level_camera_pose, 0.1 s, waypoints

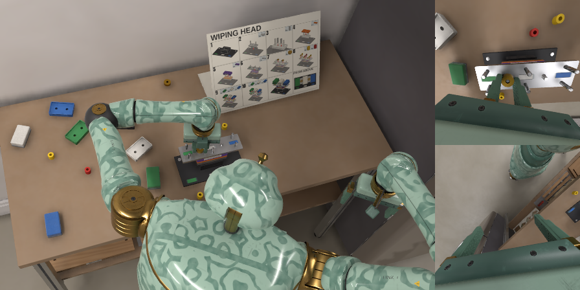R 508 1198 527, 0 100 0, -95 0 30, 110. L 75 1400 794, 0 100 -1, 100 0 2, 24. Base. Camera 1506, 8 86 50, 100 -9 0
R627800382500600500405500530110 L519850448500600499600500502024 B500500500

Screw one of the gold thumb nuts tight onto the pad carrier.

L519850449500600500587500451000 B500500499
